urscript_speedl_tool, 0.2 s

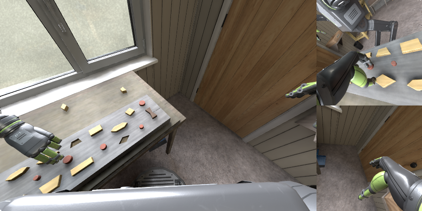R 459 265 202, 0 100 1, 12 -1 99, 96, tips 15 -12 123, 21 106 124, 4 106 125, -13 107 122, -28 104 102. L -394 424 104, 7 100 -3, -90 7 44, 40, tips 15 -19 124, 24 -74 125, 6 -74 126, -10 -40 66, -22 -39 59. Base. Head -2 51. Camera 515, 0 78 63, 100 0 0

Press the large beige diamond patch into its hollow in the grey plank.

speedl(in_tool([-0.002, 0.000, 0.001, 0.00, 0.00, 0.00]), a=5) # right
rq_move(0) # right
set_thumb([0.000, 0.000, 0.000]) # right
set_index([0.000, 0.000, 0.000]) # right
set_middle([0.000, 0.000, 0.000]) # right
set_ring([0.000, 0.000, 0.000]) # right
set_little([0.000, 0.000, 0.000]) # right
speedl(in_tool([-0.003, 0.006, 0.030, 0.00, 0.00, 0.00]), a=5) # left
rq_move(148) # left
set_thumb([0.000, 0.000, 0.000]) # left
set_index([0.000, 0.000, 0.000]) # left
set_middle([0.000, 0.000, 0.000]) # left
set_ring([0.000, 0.000, 0.000]) # left
set_little([0.000, 0.000, 0.000]) # left
set_base([0.000, 0.000, 0.00])
set_head([0.00, 0.00])
